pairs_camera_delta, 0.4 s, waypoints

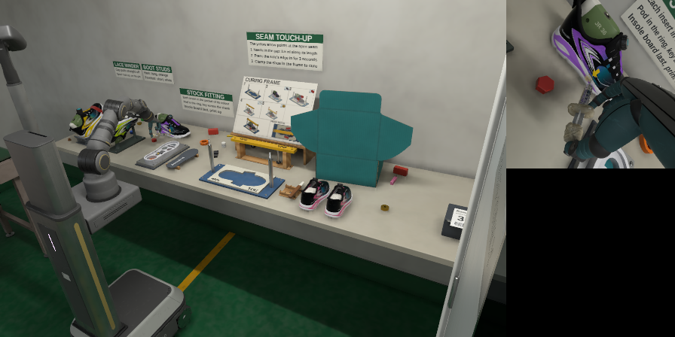R -554 -199 2182, 2 91 42, 51 -37 78, 35, tips 13 5 104, 13 70 105, 6 36 60. Base. Camera 922, -7 -87 -48

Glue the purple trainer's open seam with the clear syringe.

position x=+2 y=-1 z=+1 grip=-15 thumb thumb_x=+0 thumb_y=+4 thumb_z=+0 index index_x=+0 index_y=-3 index_z=+0 middle middle_x=+0 middle_y=+0 middle_z=+0
